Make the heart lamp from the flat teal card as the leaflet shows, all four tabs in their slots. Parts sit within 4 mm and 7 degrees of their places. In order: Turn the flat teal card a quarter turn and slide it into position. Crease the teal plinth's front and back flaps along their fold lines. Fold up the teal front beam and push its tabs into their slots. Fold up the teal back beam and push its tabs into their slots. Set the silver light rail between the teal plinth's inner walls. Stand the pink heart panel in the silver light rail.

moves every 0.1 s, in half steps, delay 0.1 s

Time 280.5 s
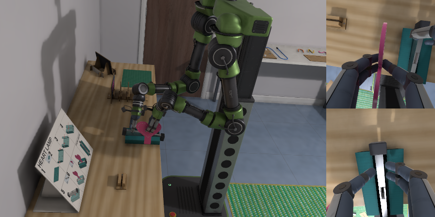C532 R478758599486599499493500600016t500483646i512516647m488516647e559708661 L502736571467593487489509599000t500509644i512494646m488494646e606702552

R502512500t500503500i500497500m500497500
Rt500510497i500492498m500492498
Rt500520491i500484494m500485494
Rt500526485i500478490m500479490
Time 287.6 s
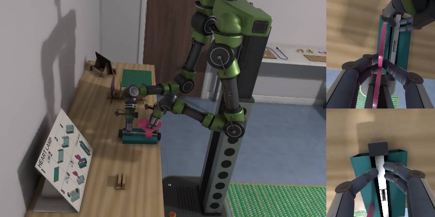C532 R473763599497600500494500600010t500487644i512514646m488514646e550706656 L503742588466594501491496599000t500509644i512494646m488494646e606702545

hold
Rt500517492i500483492m500483492
Rt500506498i500494498m500494498
R502494500t500499500i500501500m500501500
R502488500t500498500i500502500m500502500
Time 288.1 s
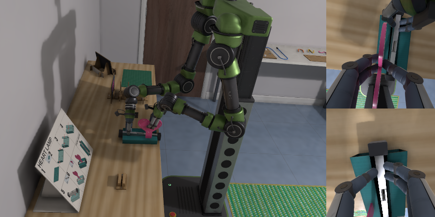C532 R473763599497600500494500600011t500486644i512514646m488514646e550706657 L503742588466594501491496599000t500509644i512494646m488494646e606702545

R502470500t500498500i500503500m500503500
R504452503t500495500i500505500m500505500
R518432515498506502500t500489501i500511501m500511501
R541424530494516503500t500489501i500510501
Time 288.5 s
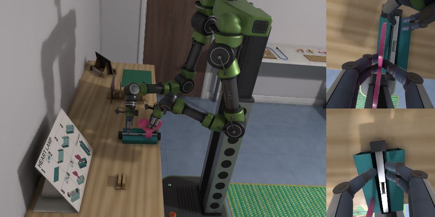C532 R473758599497600500494500600020t500482644i512518646m488519646e550706657 L503742588466594501491496599000t500509644i512494646m488494646e606702545

R570434552489526505500m500507500
R594450569487536506500t500496500i500504500 L504498503
R610468581485542508500t500498500m500502500 L504486503
R616480584483544510500 L499472506
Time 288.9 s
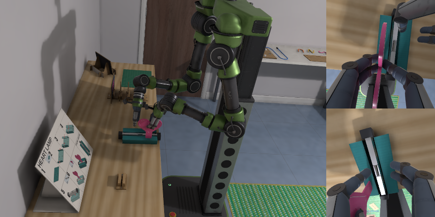C532 R484748607494600495508506599038t500472645i512527647m488527646e562708663 L503742589466594501491496599000t500509644i512494646m488494646e606702545

R618486586483544510500 L481464520494498499500
R618488586483544508500 L461464537488498500500
R618488584483546508500 L447474552484498500500
R616490584485546508500 L440486555482498500500
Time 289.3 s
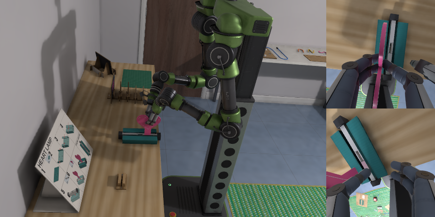C532 R503745621486598487532517593039t500472645i512528647m488528647e591704676 L500737592466594497490499599000t500509644i512494646m488494646e601703545

R609490577485542508500 L447494550484498498500
R598490569487536508500 L459496539486498498500
R579492557489530507500 L477498523
R561494542493524505500 L489498511
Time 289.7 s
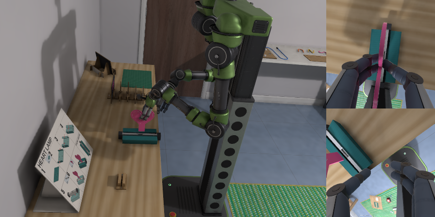C532 R520743633478596482552527581039t500472645i512528647m488528647e620690684 L491736600467594488489509599000t500509644i512494646m488494646e585707549

R537498525
hold
hold
R502500502500500500500 L500500500
